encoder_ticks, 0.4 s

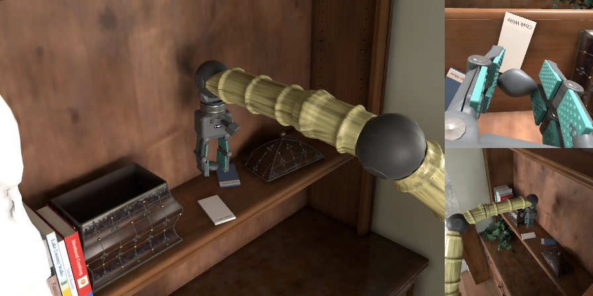R joints 134 -10 -59 73 -133 86 -168, 800 -498 1447, 7 4 -100, 87 48 8, 43. Torso joints 777. Camera 680 649 2121, 7 -87 -48, -100 -5 -6
3578,1930,1374,2881,535,3032,134,43,777

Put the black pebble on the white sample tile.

3645,2002,1585,2933,340,2887,87,33,776
